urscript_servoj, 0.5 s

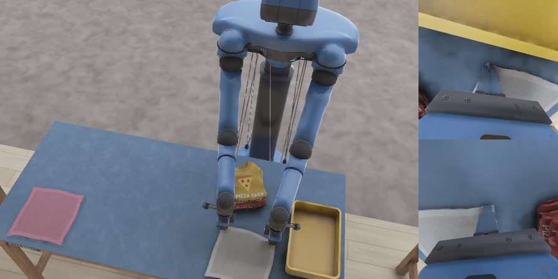R joints -10 49 44 0 -93 -81, 688 -113 15, 1 0 -100, -100 -2 -1, 0. L joints -9 56 30 0 -86 -78, 707 114 16, 1 0 -100, 100 5 1, 3. Torso joints 584. Base. Camera 1569 -6 1691, -63 -13 -77, -22 98 1
servoj([-0.1677, 0.8533, 0.7716, -0.0026, -1.6204, -1.4218]) # right
rq_move(255) # right
servoj([-0.1629, 0.9792, 0.5252, -0.0054, -1.5007, -1.3557]) # left
rq_move(246) # left
set_torso([0.584])
set_base([0.000, 0.000, 0.0000])

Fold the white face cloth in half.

servoj([-0.1671, 0.8948, 0.7113, -0.0019, -1.6120, -1.4220]) # right
servoj([-0.1621, 0.9877, 0.4954, -0.0042, -1.4857, -1.3564]) # left
rq_move(253) # left
